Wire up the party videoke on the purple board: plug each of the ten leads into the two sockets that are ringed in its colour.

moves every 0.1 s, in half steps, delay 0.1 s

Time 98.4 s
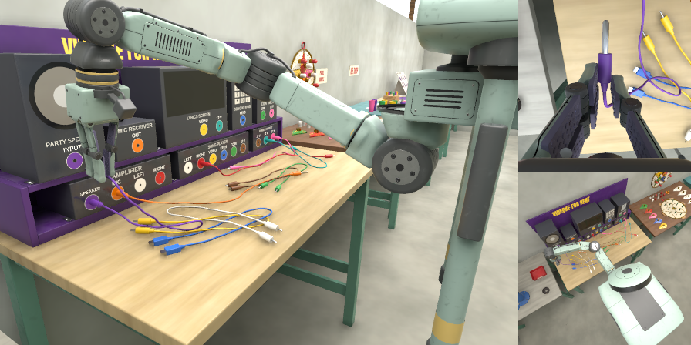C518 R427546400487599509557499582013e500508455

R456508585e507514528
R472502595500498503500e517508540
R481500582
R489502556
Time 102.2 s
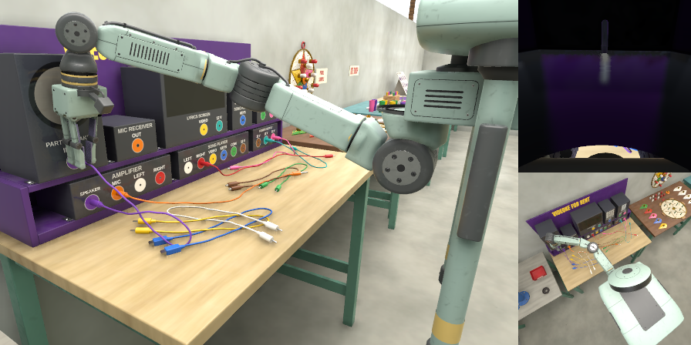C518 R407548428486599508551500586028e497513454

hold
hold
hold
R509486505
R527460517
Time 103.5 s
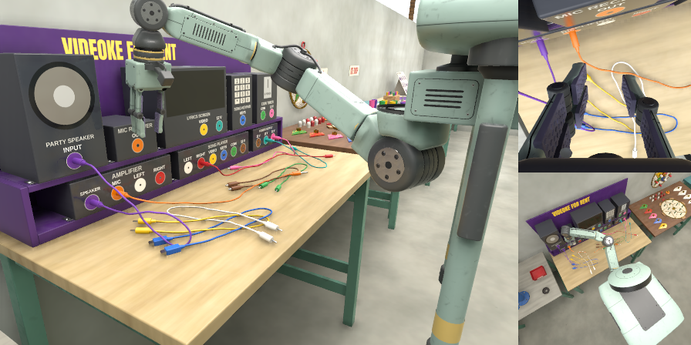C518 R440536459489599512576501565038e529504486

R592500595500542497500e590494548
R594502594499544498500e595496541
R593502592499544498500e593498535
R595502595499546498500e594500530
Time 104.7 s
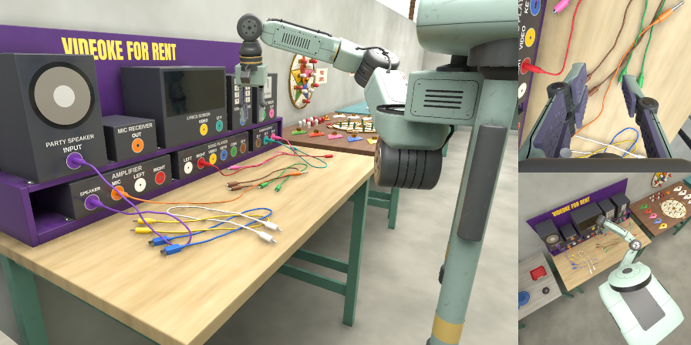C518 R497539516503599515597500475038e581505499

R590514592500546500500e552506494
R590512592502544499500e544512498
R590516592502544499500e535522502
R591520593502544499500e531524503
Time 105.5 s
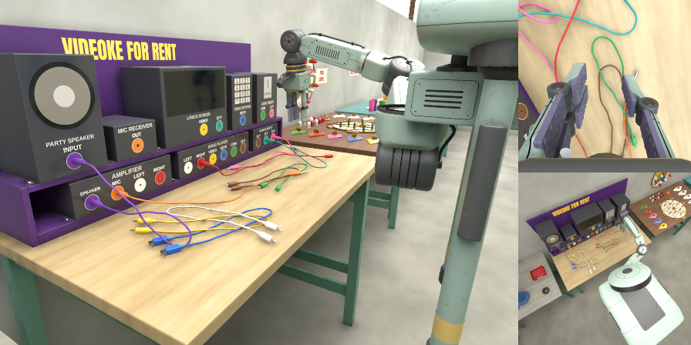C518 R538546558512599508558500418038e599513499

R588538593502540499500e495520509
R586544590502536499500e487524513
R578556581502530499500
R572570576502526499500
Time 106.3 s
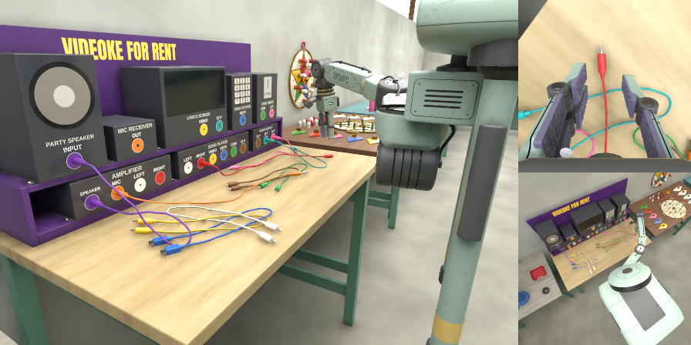C518 R567568587515599502522499403038e595525505

R498506501503500500500
hold
hold
R492522499500496500492e503502500
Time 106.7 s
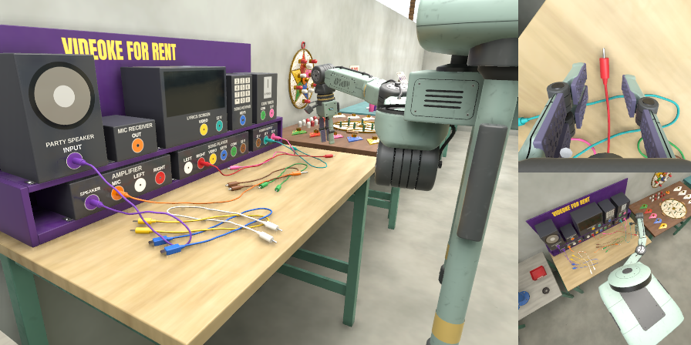C518 R567572587515599504523500403038e596527505

R485544497500494500500
R485558497500494500500
R489556496500494500500
R493546498
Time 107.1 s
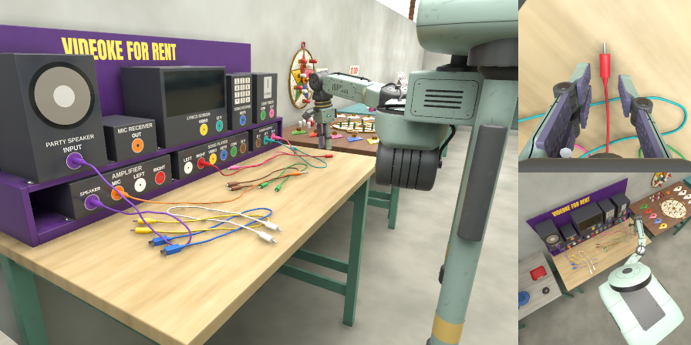C518 R565579587515599504526500403030e598530505

R497532500
R500516500
R500506500
hold
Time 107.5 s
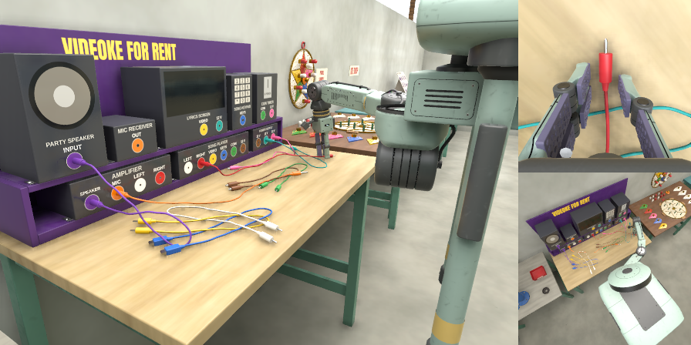C518 R564586586515599504527500404030e599534505

hold
R500502500500500500470
hold
hold
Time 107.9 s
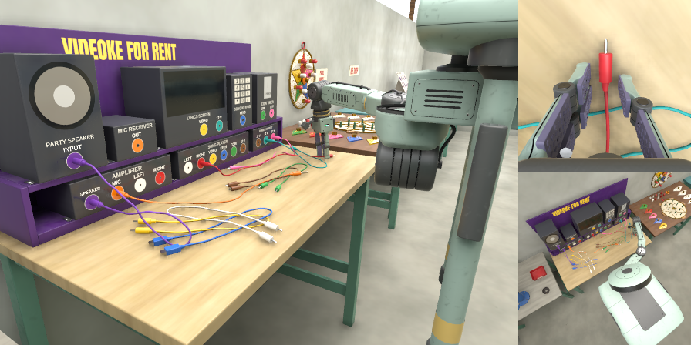C518 R564586586515599505527501404025e599534505

hold
hold
hold
hold
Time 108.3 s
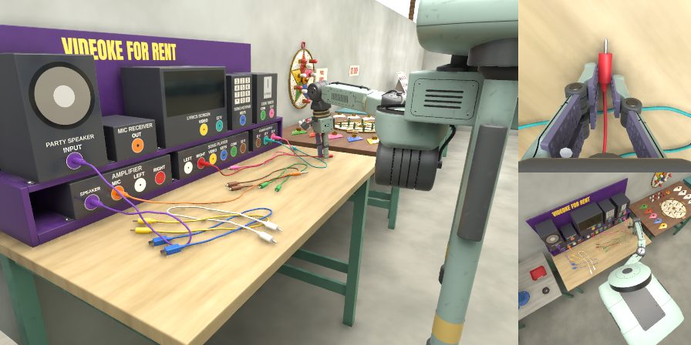C518 R564587586515599505527500404013e599534505

hold
R494484492
R484454480
R470434460500498500500e510458490
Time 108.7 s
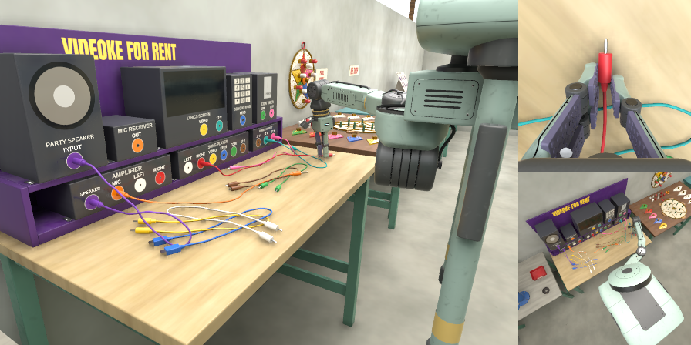C518 R562583584515599505527500404013e600532505

R455436438500494500500e519456485
R448448424499486498500e523466484
R445458416497480500500e523472484
R444462412498476501500
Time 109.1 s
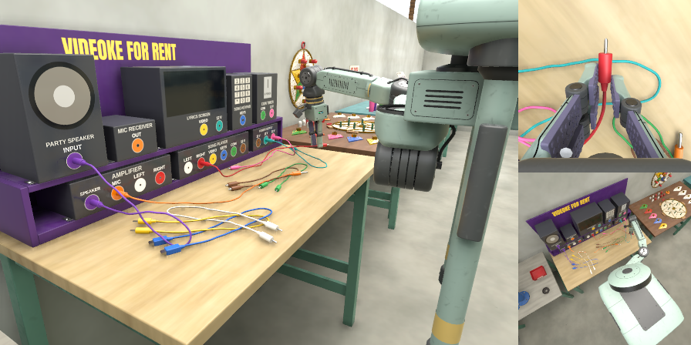C518 R554572572515599506534501406013e604525502

R444466409498472501500
R444468409497470500500e514484489
R443472407497468500500e510482490
R443474404497466500500e504480492
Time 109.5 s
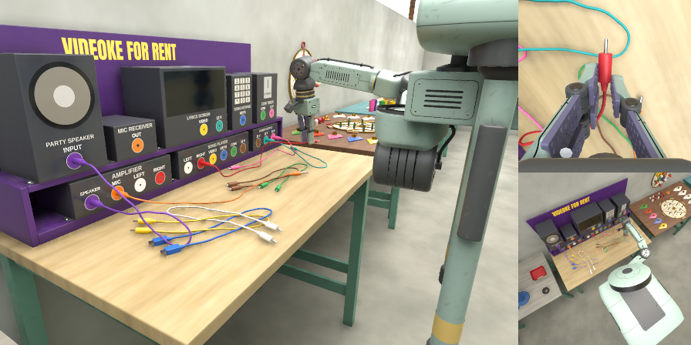C518 R540564550513599510555501417013e608520498

R444474406498464501500e501484494
R446476408497464503500e495486497
R447478406496464501500e489486499
R446478405497462500500
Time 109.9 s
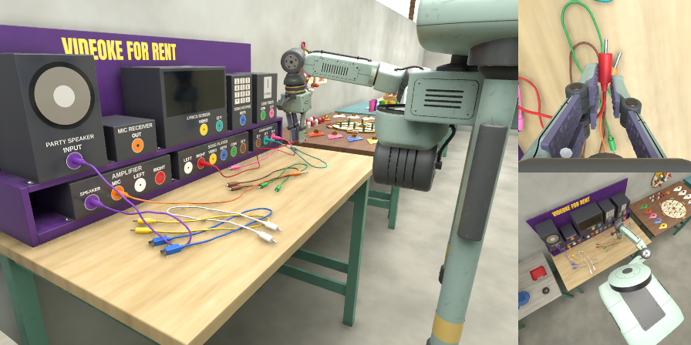C518 R530559532510599512573501432013e608517497

R447478406498462501500
R445480403498460501500
R445482403497460500500e465486508
R445482403497460500500e457482507
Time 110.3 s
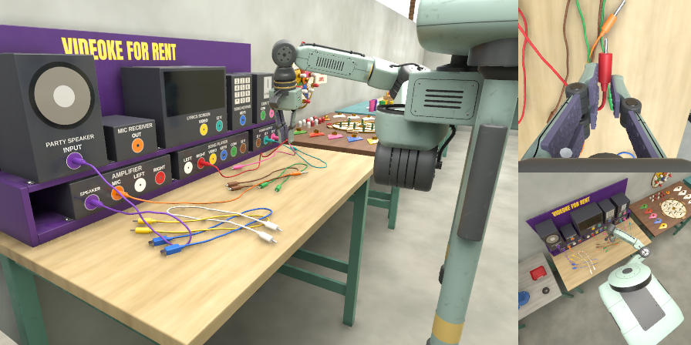C518 R519555512507599514589500455013e604515498

R446482408498462501500e452484508
R446484408498460501500e448486509
R445484403498458501500
R445486403498458501500
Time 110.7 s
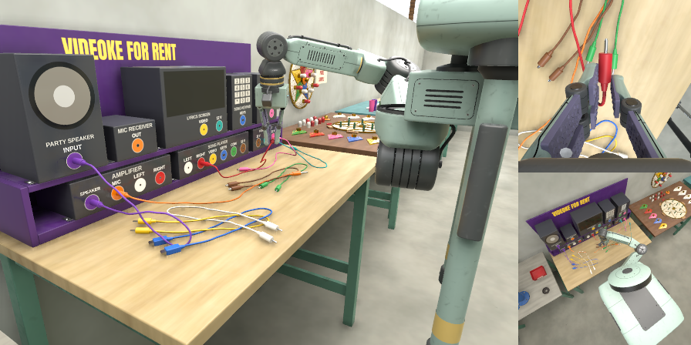C518 R506551489502599516599500487013e591510500

R446486408499460498500
R443488407499460498500e420482500
R441490409498460501500e422482496
R441492409498458501500
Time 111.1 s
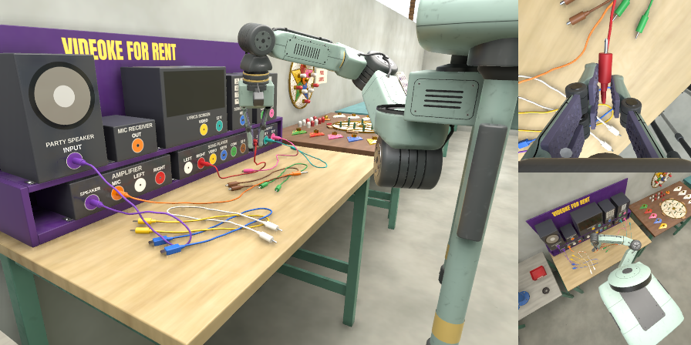C518 R496548472499599516599499513013e578507501

R438492408498458501500
R435496411498458501500
R434498415498460501500e410492478
R427504420498458501500e408496472
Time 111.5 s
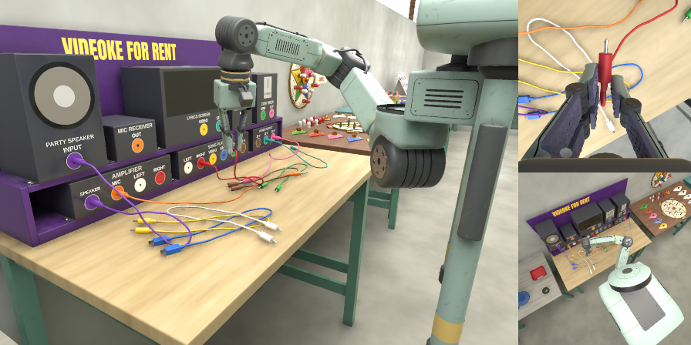C518 R480547450494599513589500546013e554504497

R422510429498458501500e408504472
R417522449498458501500
R411536477498456501500
R417548516498460501500
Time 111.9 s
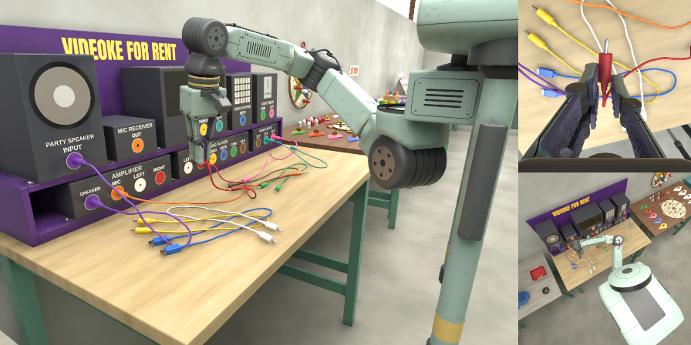C518 R463551439490599510570500572013e535508492

R429556552500466503500e479550512
R446558577501474502500e502546522
R459554590501482502500e513544526
R468554598501490502500e519542526
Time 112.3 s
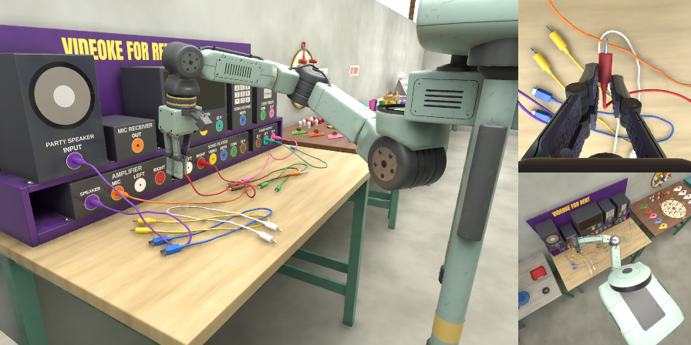C518 R450563453489599508553500584013e533518495

R473552600e522538524
R477546593e518534519
R482538574500500500500e510526512
R489526550
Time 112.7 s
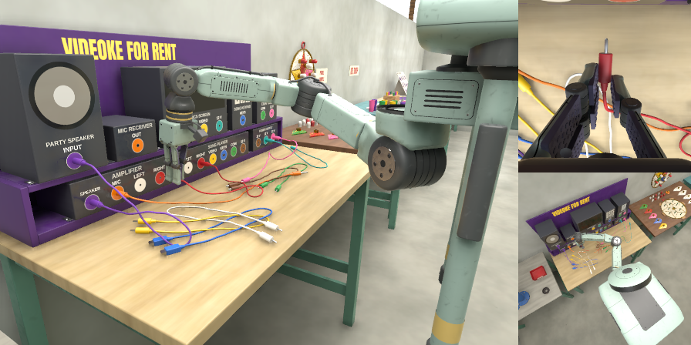C518 R445573471488599507552500586013e536526499

R496512524
hold
hold
R491500505500496500500
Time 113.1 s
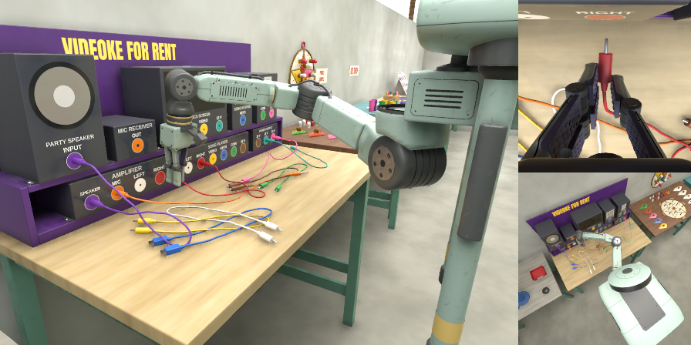C518 R445575474488599508552500585013e536526499

R483500511500492500500
R480500511
R486500509
R489498506
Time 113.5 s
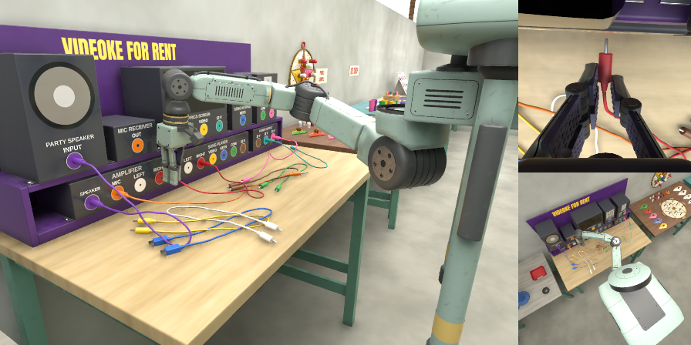C518 R441575476488599507549500587013e534527498

R491500505
R493500503500498500500
R495500504
R497498503
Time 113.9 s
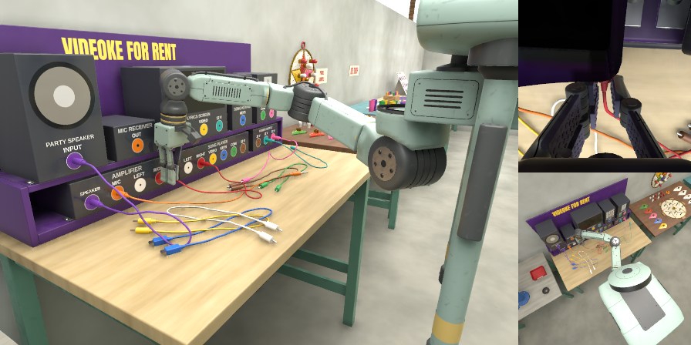C518 R440575477488599507548500588013e533528498

hold
hold
R486500509502500506500
R477500513505500509500
R477500513505500509500
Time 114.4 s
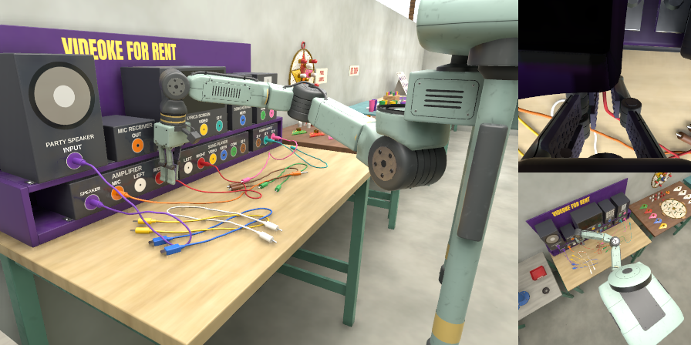C518 R439575477487599507548500588013e532528498

R477498513
R482498509
hold
R485498510502500509500
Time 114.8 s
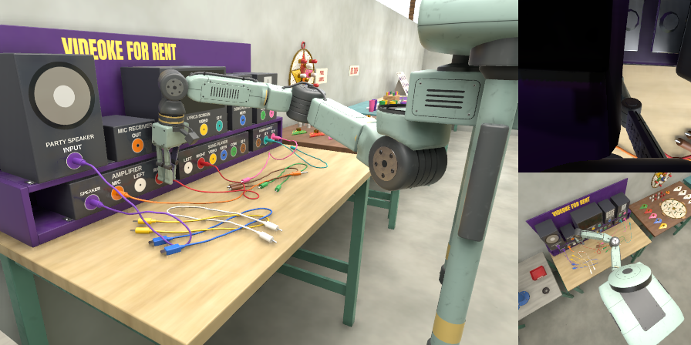C518 R438575478487599508548499588013e531528497

hold
hold
R493498503503500503500e502492499
R500498500501500502500e506490501
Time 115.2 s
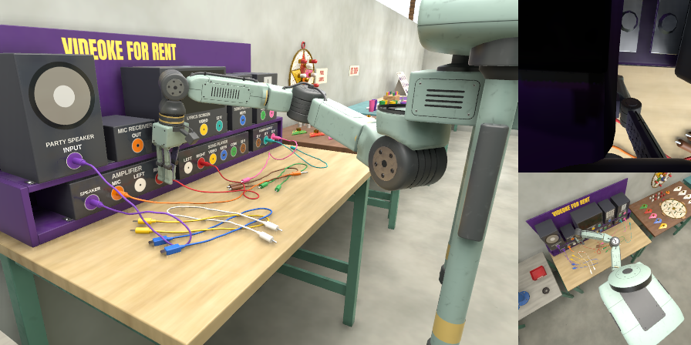C518 R437575478486599508548500588013e532528498

R502498499
R502498499
hold
hold
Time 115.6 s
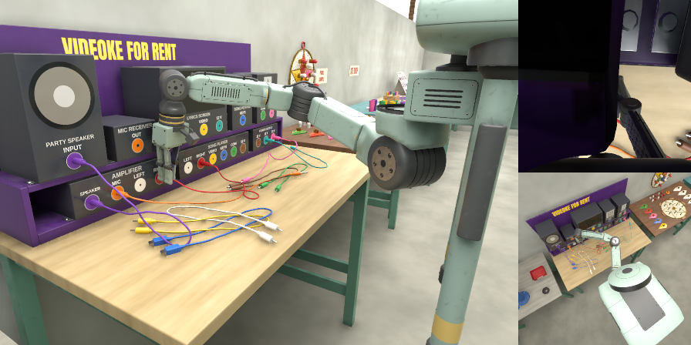C518 R438575478485599508548500588013e532527498

R502498499500500500525
hold
hold
hold
